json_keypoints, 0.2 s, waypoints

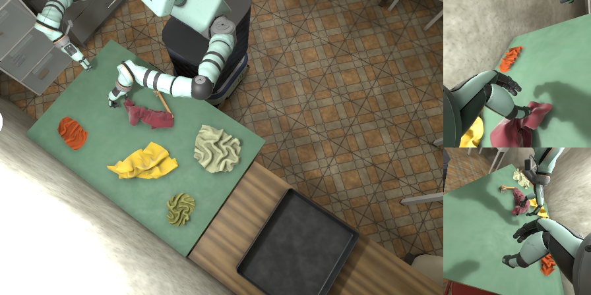R 595 -215 103, 0 0 -100, 23 97 0, 40, tips 13 13 105, 18 66 105, 3 66 105. L 637 2 63, 0 0 -100, -93 37 0, 37, tips 13 -15 105, 18 -64 105, 4 -64 105. Base. Camera 797 667 1245, -20 -15 -97, -57 82 -1
{"right": {"points": [594.7, -215.1, 223.3, 588.4, -244.4, 103.3, 602.1, -185.6, 103.4], "thumb": [12.7, 12.6, 104.5], "index": [17.7, 65.5, 105.4], "middle": [3.3, 65.6, 105.4]}, "left": {"points": [636.5, 1.8, 182.5, 610.7, 12.2, 62.4, 663.2, -8.9, 62.6], "thumb": [12.8, -14.7, 104.6], "index": [17.9, -64.0, 105.4], "middle": [3.6, -63.7, 104.9]}, "base": [0.0, 0.0, 0.000]}

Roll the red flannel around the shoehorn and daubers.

{"right": {"points": [594.9, -207.0, 224.5, 588.4, -236.4, 104.4, 602.1, -177.1, 104.5], "thumb": [12.6, 12.7, 104.7], "index": [18.2, 65.7, 105.1], "middle": [3.2, 66.4, 105.0]}, "left": {"points": [633.0, 17.3, 215.1, 608.5, 26.9, 94.7, 660.9, 6.0, 95.6], "thumb": [12.7, -14.9, 104.6], "index": [18.0, -63.9, 105.4], "middle": [3.6, -63.8, 104.9]}, "base": [0.9, 0.0, 0.000]}
